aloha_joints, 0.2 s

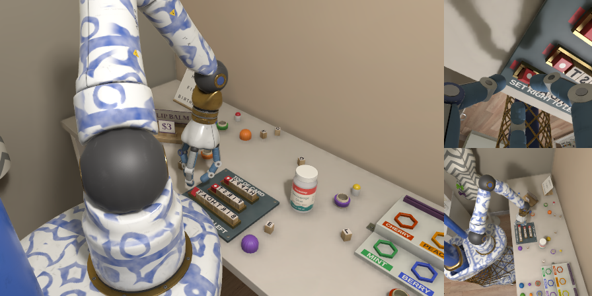R joints -41 43 -38 122 45 47 81, 381 83 794, -24 8 -97, -36 -93 1, 31, tips 0 -24 146, 20 12 146, -21 12 146. Torso joints 507. Base. Camera -235 -273 1361, 75 34 -56, 42 -91 0
[-0.719, 0.743, -0.661, 2.121, 0.788, 0.820, 1.422, 0.22, 0.000, -0.024, 0.146, 0.020, 0.012, 0.146, -0.021, 0.012, 0.146, 0.507, 0.000, 0.000, 0.000]

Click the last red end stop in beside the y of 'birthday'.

[-0.723, 0.765, -0.665, 2.116, 0.814, 0.819, 1.403, 0.22, 0.000, -0.024, 0.146, 0.021, 0.012, 0.147, -0.021, 0.012, 0.147, 0.507, 0.000, 0.000, 0.000]
